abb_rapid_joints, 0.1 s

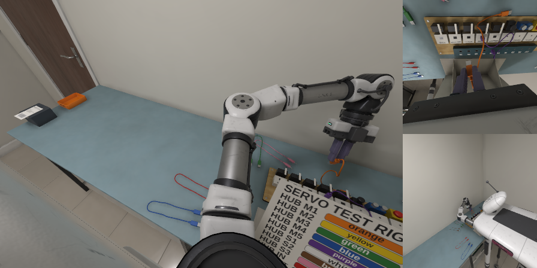R joints -20 98 85 79 -121 -104 103, 707 -219 229, -40 -8 -91, 22 -98 -1, 13. Torso joints 670. Base. Camera 243 36 644, 63 31 -71, 44 -90 0
MoveAbsJ [-20.0,98.3,84.7,78.7,-120.7,-104.0,103.2], vmax, fine, tool0;
g_MoveTo 12.9;
Set_torso [669.9];
Set_base [0.0,0.0,0.0];

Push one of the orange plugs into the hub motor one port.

MoveAbsJ [-20.9,96.3,88.2,81.8,-122.7,-103.5,108.1], vmax, fine, tool0;
g_MoveTo 0.0;
Set_base [0.0,-0.1,0.0];
